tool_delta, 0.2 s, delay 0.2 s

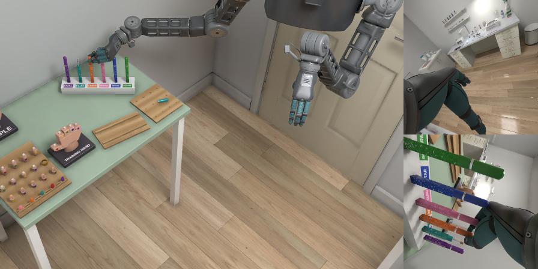R -358 1373 1556, -94 30 -16, 15 -5 -99, 5, tips 15 32 125, 16 58 126, 7 45 63, -10 43 56. L 392 1165 1124, 0 100 0, 19 0 98, 96, tips 15 12 123, 21 -106 124, 4 -106 125, -13 -107 122. Base. Camera 2301, 5 76 65, 100 -7 0

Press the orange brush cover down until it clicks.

R496500501516520508507t500497500i499507500m500499507r500498507 L500500500
